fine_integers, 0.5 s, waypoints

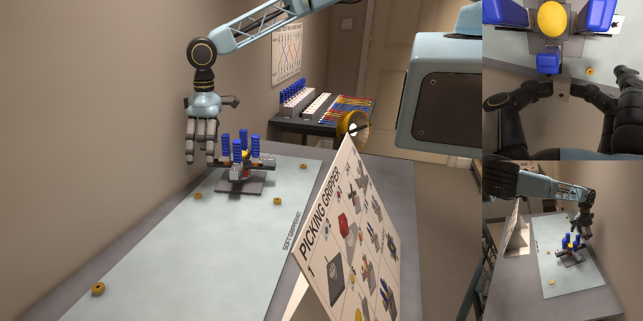R 685 -195 149, 0 0 -100, -30 95 0, 21, tips 0 -25 157, 30 95 177, 0 19 160, -30 94 177. Camera 173 515 505, 44 -79 -43, -88 -47 -4
68532,-19475,14857,-4737,31017,3,2123,0,-2515,15743,3034,9476,17657,0,1938,15966,-3035,9419,17672

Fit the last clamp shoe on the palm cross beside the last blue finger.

68516,-21488,13828,-4745,31071,-101,650,0,-2056,15556,3034,9467,17664,0,1188,15647,-3034,9409,17679
